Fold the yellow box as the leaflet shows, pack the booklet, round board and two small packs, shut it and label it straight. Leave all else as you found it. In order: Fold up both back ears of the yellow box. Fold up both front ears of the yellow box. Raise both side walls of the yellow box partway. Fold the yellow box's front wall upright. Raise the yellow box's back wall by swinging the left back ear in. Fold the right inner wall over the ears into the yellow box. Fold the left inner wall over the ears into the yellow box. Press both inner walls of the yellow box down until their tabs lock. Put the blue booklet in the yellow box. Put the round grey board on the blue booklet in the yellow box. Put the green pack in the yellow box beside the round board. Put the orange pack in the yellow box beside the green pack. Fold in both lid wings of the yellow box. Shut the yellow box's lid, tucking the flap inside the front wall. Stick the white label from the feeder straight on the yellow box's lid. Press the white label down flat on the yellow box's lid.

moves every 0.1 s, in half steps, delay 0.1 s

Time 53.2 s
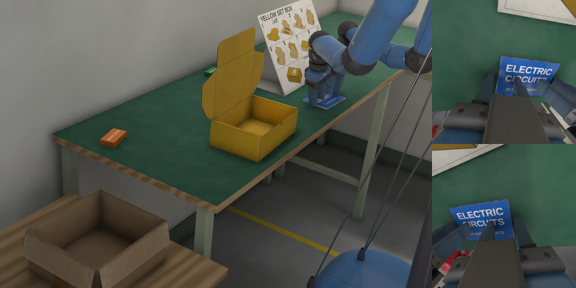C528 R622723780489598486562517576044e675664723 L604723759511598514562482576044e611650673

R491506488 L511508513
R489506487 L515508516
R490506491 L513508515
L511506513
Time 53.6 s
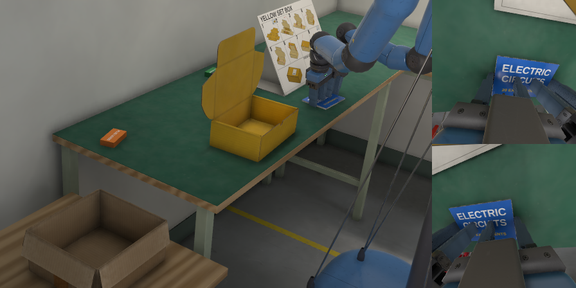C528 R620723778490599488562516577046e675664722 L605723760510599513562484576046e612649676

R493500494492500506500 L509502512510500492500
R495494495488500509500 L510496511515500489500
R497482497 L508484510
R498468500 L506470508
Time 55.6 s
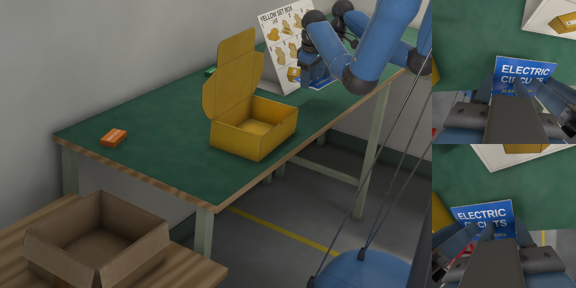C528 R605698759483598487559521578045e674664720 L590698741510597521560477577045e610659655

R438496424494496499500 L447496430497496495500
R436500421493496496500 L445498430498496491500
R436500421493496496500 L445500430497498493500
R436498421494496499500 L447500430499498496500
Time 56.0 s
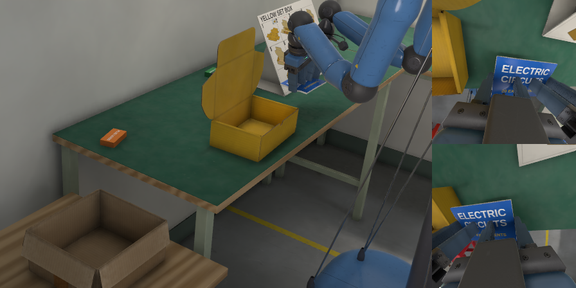C528 R592697744486598484558521579045e669663720 L578697725512597519557477579045e608661647

R438496422496496501500 L447498428500496498500
R438496422497496503500 L447498428502496500500
R436496421499496506500 L447496428503496503500
R438494422502496509500 L447494430505496505500
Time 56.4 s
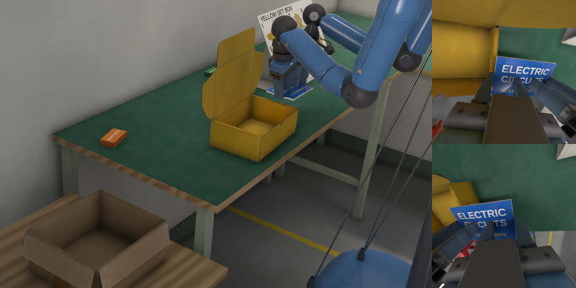C528 R579697728488598483556521580045e660662720 L565697709513597519555477580045e608662640

R439494420502496509500 L447496428505498505500
R437494419 L447498428503498505500
R436494421500496508500 L447498430505496505500
R436494421502496511500 L447496430504496507500
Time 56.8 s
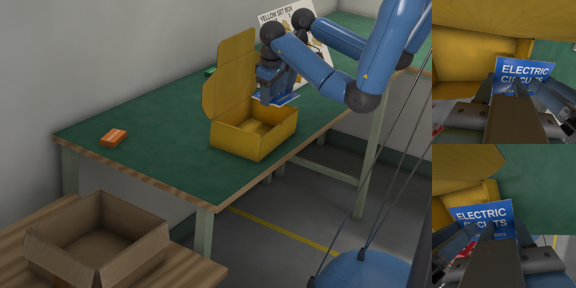C528 R566697713485598485553520582045e651659716 L552697693509597521554477581045e608663634

R439494420500496508500 L447496428505496505500
R440496424499496506500 L450500433503496503500
R453514440498496501500 L460518450500498500500
R468536460496498499500 L476540470497500497500
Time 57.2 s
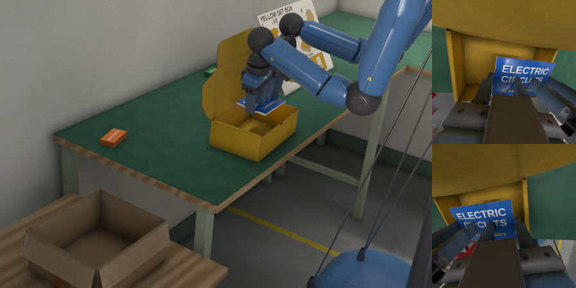C528 R553697697482598487550520584045e641655711 L540697677504597524553477582045e607663631

R483556477495500495500 L491560488495500495500
R492570490494500492500 L500574500494498492500
R495574495494500492500 L503576505494500492500
R495570495496500493500 L505572505493500494500
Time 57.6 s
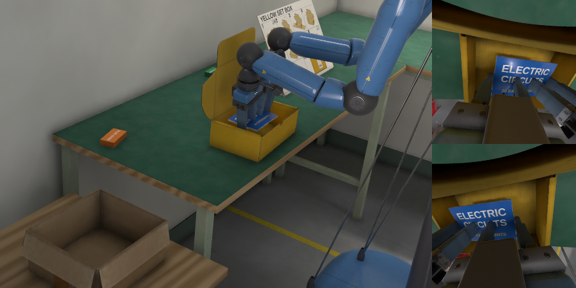C528 R549709692487598486551519584045e636652709 L536709672507598520551479583045e605663631

R496552493499500496500 L503556505
R495530495500500498500 L503536503498500500500
R500512500502500499500 L500516498495500503500
R503502505504500499500 L497504493495500503500
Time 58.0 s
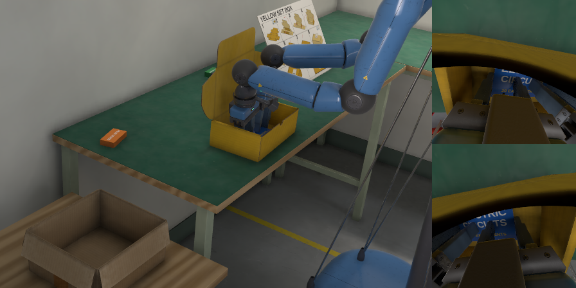C528 R549722692493599486552516584045e631649709 L536722672509598515551482584045e604663632

R503498505 L497498493498500501500
hold
hold
R500500502
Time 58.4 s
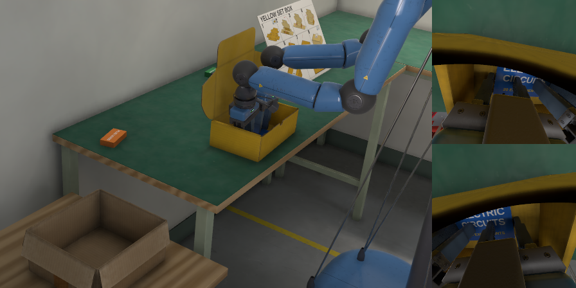C528 R549722693493599488552514584044e631649709 L535722671508599513552485584044e604663632

hold
hold
L502498500
R502498500
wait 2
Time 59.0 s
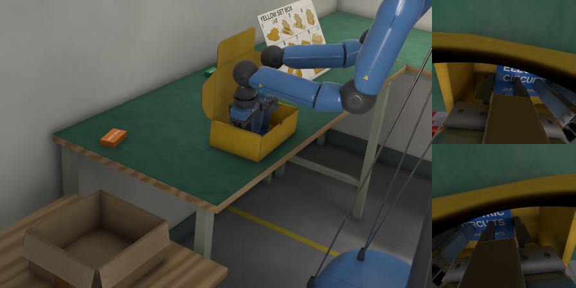C528 R549722693493599488552514584044e631649709 L535722671508599513551485584044e604663632

R504460509 L496460493
R508418516 L491420486
R512404519 L490406481
R515408522 L490408479500500502520
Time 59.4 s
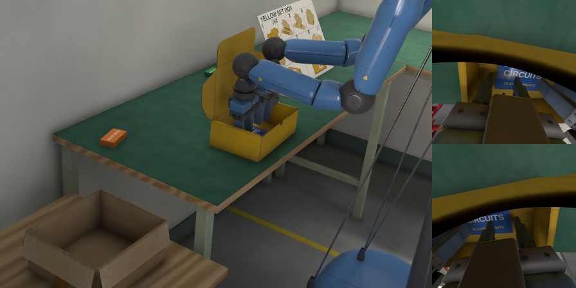C528 R550713695493599488552514584044e634651710 L534714670508599513551485584044e604663632

R527424535502504500500 L482424471501502506500
R541442553506512501500 L473444459503506513500
R559462573507518504500 L461466446503512513500
R572476589509524506500 L454484434500516510500
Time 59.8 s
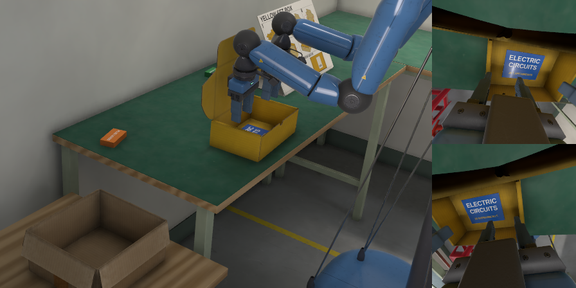C528 R556696703491599490555513582044e639654712 L530697663502599514554487583061e601662632

R579484594509526506500 L450490431499516512500
R578486596509526504491 L450492431503516515500
R579488594511526505500 L450492431502516517500
R581490593512524503500 L450492431502516517500
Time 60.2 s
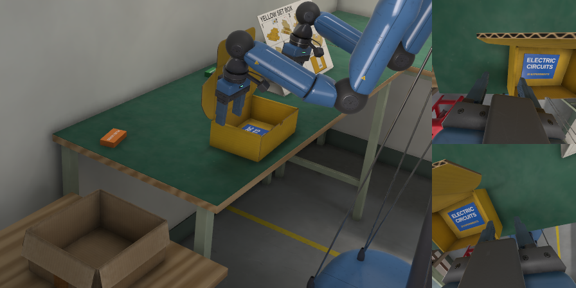C528 R572692723485599498569511571044e656661717 L519694648495599516565491576064e597661629

R583490593510522500500 L451492429502516517500
R585492592510522500500 L454492434502514517500
R586494590510522500500 L472494461502508511500
R588494590510522500500
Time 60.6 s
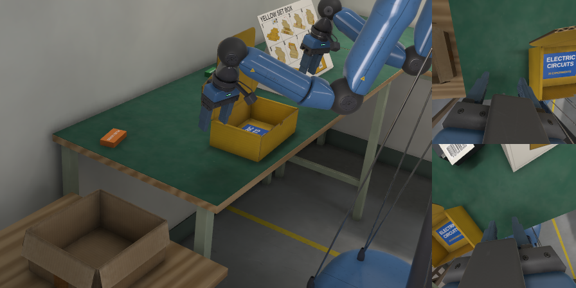C528 R590690743484598508580508559035e670664718 L508692633484597520574498567064e593660625

R587494592510522500500
R588494590509522498500 L501498502
R588494590509522498500
R586494590510520500500
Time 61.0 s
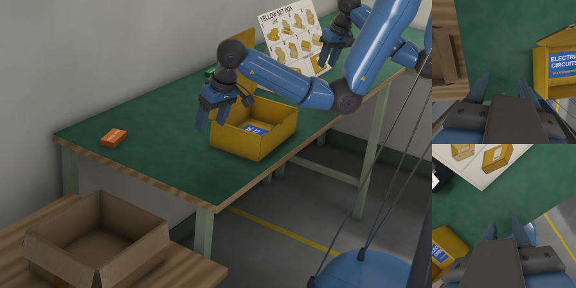C528 R610688763485597517589505545035e680664715 L507692631483597520575499566064e593660624

R587494586511520498500
R592492581511522498500
R599490570509522498500
R604488557507522497500
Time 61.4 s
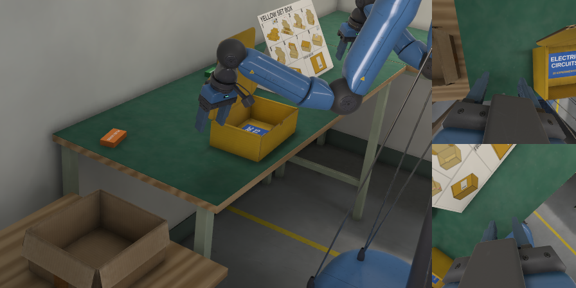C528 R629687781489596525595503531035e683664712 L507692631483597520575499566064e593660624

R611486542507522497500
R618482532505522497500
R621480526504522499500
R622482524504522499500
